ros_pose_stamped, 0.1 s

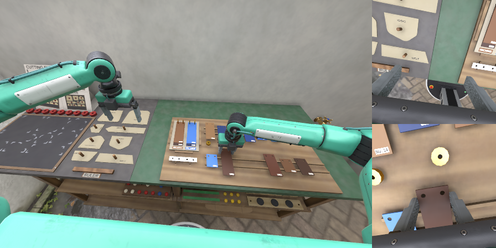R 521 -172 855, 0 -1 -100, 1 -100 1, 53. L 509 285 1073, 0 0 -100, 0 -100 0, 110. Base. Camera 136 7 1450, 69 5 -72, 7 -100 0
right_pose: {position: {x: 0.5206, y: -0.1724, z: 0.8547}, orientation: {x: 1.000, y: 0.003, z: 0.000, w: 0.004}}
right_gripper: {position: 0.0533}
left_pose: {position: {x: 0.5089, y: 0.2854, z: 1.0731}, orientation: {x: 1.000, y: 0.000, z: -0.001, w: 0.000}}
left_gripper: {position: 0.1100}
base: {forward: 0.0000, left: 0.0000, turn_left: 0.000}

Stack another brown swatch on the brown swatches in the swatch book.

right_pose: {position: {x: 0.5241, y: -0.1669, z: 0.8759}, orientation: {x: 1.000, y: 0.003, z: 0.001, w: 0.004}}
right_gripper: {position: 0.0423}
left_pose: {position: {x: 0.5088, y: 0.2855, z: 1.0731}, orientation: {x: 1.000, y: 0.000, z: -0.001, w: 0.000}}
base: {forward: 0.0002, left: 0.0002, turn_left: 0.000}
